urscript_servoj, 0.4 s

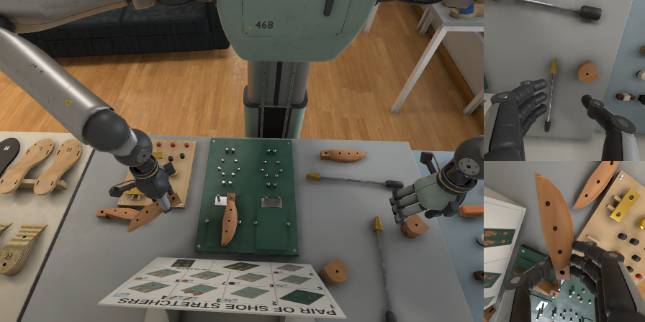R joints 88 67 -119 128 -63 -18 -67, 347 -306 102, 0 3 -100, -84 -54 -2, 18, tips 0 -20 144, 23 20 147, 0 15 146, -23 13 146. L joints 97 68 -121 127 -68 -12 56, 372 326 137, 0 -1 -100, 0 100 -1, 55, tips 0 37 145, 23 -35 146, 0 -36 147, -23 -35 146. Torso joints 902. Base. Camera 672 -65 775, -57 -5 -82, -5 100 -2
servoj([1.5424, 1.1734, -2.0821, 2.2313, -1.1080, -0.3193, -1.1632]) # right
rq_move(219) # right
set_thumb([0.000, -0.020, 0.144]) # right
set_index([0.023, 0.020, 0.147]) # right
set_middle([0.000, 0.015, 0.146]) # right
set_ring([-0.023, 0.013, 0.146]) # right
servoj([1.6957, 1.1855, -2.1132, 2.2088, -1.1849, -0.2092, 0.9731]) # left
rq_move(144) # left
set_thumb([0.000, 0.037, 0.145]) # left
set_index([0.023, -0.035, 0.146]) # left
set_middle([0.000, -0.036, 0.147]) # left
set_ring([-0.023, -0.035, 0.146]) # left
set_torso([0.902])
set_base([0.000, 0.000, 0.0000])

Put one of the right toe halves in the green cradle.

servoj([1.4937, 1.0270, -2.0688, 2.3070, -1.0241, -0.3499, -1.6348]) # right
rq_move(249) # right
set_thumb([0.000, 0.007, 0.132]) # right
set_index([0.023, 0.003, 0.141]) # right
set_middle([0.000, -0.001, 0.140]) # right
set_ring([-0.023, -0.003, 0.139]) # right
servoj([1.6944, 1.1854, -2.1139, 2.2083, -1.1833, -0.2103, 0.9722]) # left
rq_move(143) # left
set_middle([0.000, -0.036, 0.146]) # left
set_base([0.000, 0.000, 0.0002])
